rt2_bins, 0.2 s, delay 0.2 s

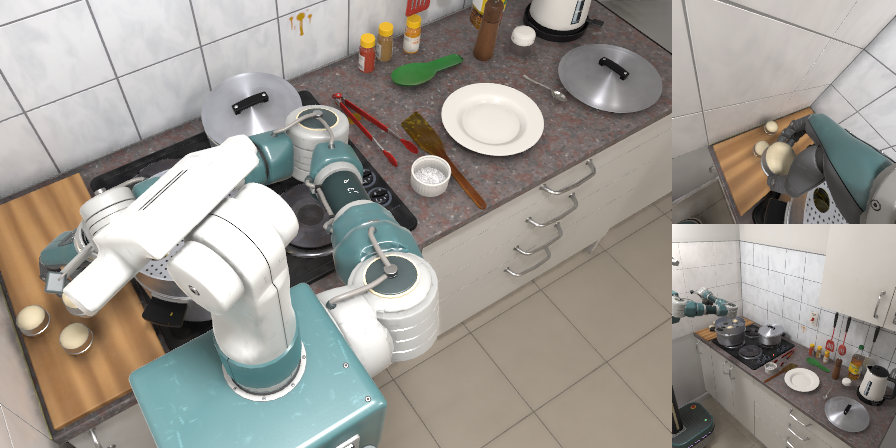R 419 163 252, -10 14 -98, 83 56 0, 48, tips 15 13 124, 24 76 126, 6 76 125, -10 43 56, -22 42 51. Base. Camera -178 56 1084, 49 -30 -82, -52 -85 -1

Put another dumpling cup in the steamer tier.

0 134 91 128 129 129 131 168 128 128 128 128 128 128 128 128 128 128 128 128 128 128 128 128 128 128
